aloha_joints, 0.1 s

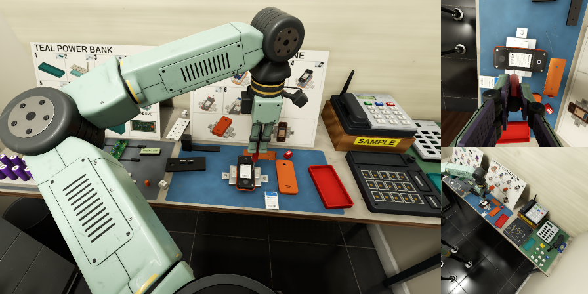R joints -53 106 69 116 66 101 18, 617 -59 954, 0 0 -100, 100 6 0, 12. Torso joints 588. Base. Head 4 45. Camera 237 5 1320, 70 5 -71, 6 -100 0
[-0.928, 1.845, 1.200, 2.028, 1.153, 1.764, 0.315, 0.10, 0.588, 0.000, 0.000, 0.000, 0.065, 0.789]

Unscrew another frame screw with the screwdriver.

[-0.946, 1.838, 1.179, 2.073, 1.140, 1.765, 0.744, 0.00, 0.588, 0.000, 0.000, 0.000, 0.062, 0.789]
